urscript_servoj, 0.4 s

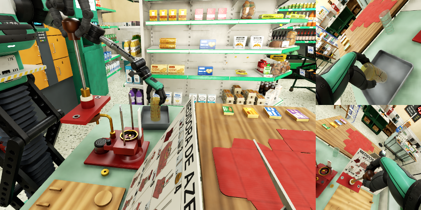R joints 69 56 -46 123 62 -98 53, 448 -191 1247, 0 1 -100, 100 1 0, 19, tips 15 29 124, 23 62 125, 6 63 125, -10 43 56, -22 42 51. L joints 50 57 -77 81 58 -29 20, 529 308 873, 0 0 -100, -96 26 0, 51, tips 15 -10 124, 24 -76 125, 6 -76 125, -10 -43 56, -22 -42 51. Torso joints 405. Camera 691 -558 1255, -16 90 -41, 99 17 -1
servoj([1.2103, 0.9790, -0.8002, 2.1469, 1.0788, -1.7053, 0.9164]) # right
rq_move(205) # right
set_thumb([0.015, 0.029, 0.124]) # right
set_index([0.023, 0.062, 0.125]) # right
set_middle([0.006, 0.063, 0.125]) # right
set_ring([-0.010, 0.043, 0.056]) # right
set_little([-0.022, 0.042, 0.051]) # right
servoj([0.8653, 0.9973, -1.3508, 1.4126, 1.0166, -0.5050, 0.3406]) # left
rq_move(119) # left
set_thumb([0.015, -0.010, 0.124]) # left
set_index([0.024, -0.076, 0.125]) # left
set_middle([0.006, -0.076, 0.125]) # left
set_ring([-0.010, -0.043, 0.056]) # left
set_little([-0.022, -0.042, 0.051]) # left
set_torso([0.405])

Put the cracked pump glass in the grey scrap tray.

servoj([1.2143, 0.9773, -0.7981, 2.1469, 1.0817, -1.7100, 0.9168]) # right
rq_move(244) # right
set_thumb([0.015, 0.038, 0.121]) # right
set_index([0.022, 0.056, 0.123]) # right
set_middle([0.006, 0.056, 0.122]) # right
set_little([-0.021, 0.041, 0.051]) # right
servoj([0.8636, 0.9983, -1.3508, 1.4132, 1.0147, -0.5030, 0.3428]) # left
rq_move(96) # left
set_thumb([0.015, -0.005, 0.124]) # left
set_index([0.024, -0.081, 0.125]) # left
set_middle([0.006, -0.082, 0.125]) # left
set_ring([-0.010, -0.044, 0.056]) # left
